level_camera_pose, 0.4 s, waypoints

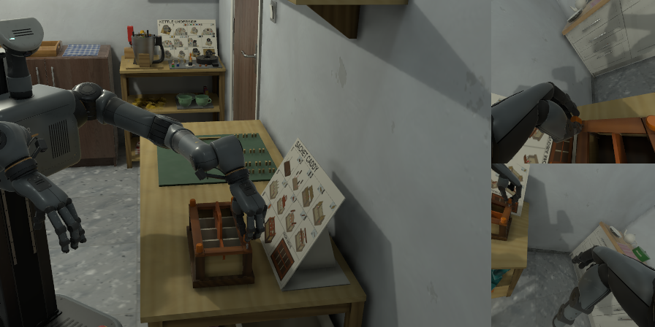R -386 606 996, 0 100 0, 87 0 -49, 96, tips 17 -13 122, 29 106 123, 6 107 125, -18 107 121. L 18 732 1212, 1 100 -2, -62 2 78, 9, tips 16 -34 123, 25 -60 124, 6 -59 124, -14 -42 56. Base. Camera 879, 1 40 92, 100 -2 0
R404652499500600500587500451096t500500500i500500500m500500500r500500500 L505683553501600498438502578009t500500500i500500500m500500500r500500500 B500500500

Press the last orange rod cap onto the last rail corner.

R404651499 L505686554502600497437504578000t502488496i499507498m500504499
